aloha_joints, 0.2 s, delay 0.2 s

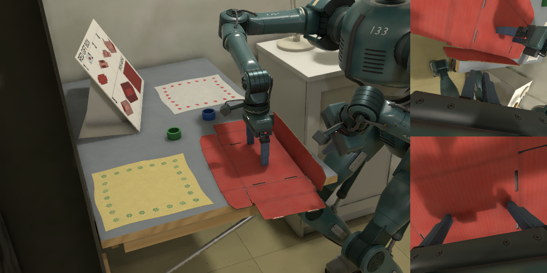R joints 95 17 -104 94 -86 77 -91, 443 -25 795, 0 0 -100, -23 -97 0, 110. L joints 42 56 -29 118 104 -91 44, 376 179 888, -7 -61 -79, -11 -78 61, 14. Torso joints 271. Base. Camera 1048 950 1488, -36 -79 -49, -89 45 -7
[0.724, 0.978, -0.498, 2.056, 1.813, -1.589, 0.768, 0.13, 1.659, 0.304, -1.816, 1.641, -1.502, 1.347, -1.593, 1.00, 0.271, 0.000, 0.000, 0.000]

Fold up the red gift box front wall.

[0.595, 1.024, -0.361, 1.836, 1.989, -1.521, 0.558, 0.20, 1.650, 0.299, -1.821, 1.672, -1.511, 1.343, -1.644, 1.00, 0.271, 0.000, 0.000, 0.000]
